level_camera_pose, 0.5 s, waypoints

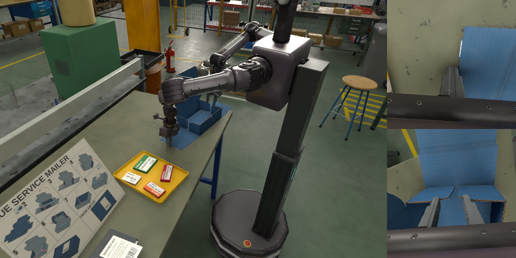R 132 798 1429, -11 99 8, 81 13 -58, 38. L -109 870 1084, -5 100 -7, 57 8 81, 0. Base. Camera 1742, 2 58 82, 100 -3 0
R533699607489599508581513442038 L473717521495600493557508581000 B500500500

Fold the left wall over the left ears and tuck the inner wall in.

R533702607490599507581512442039 L474715522512598517557479580000 B500500499
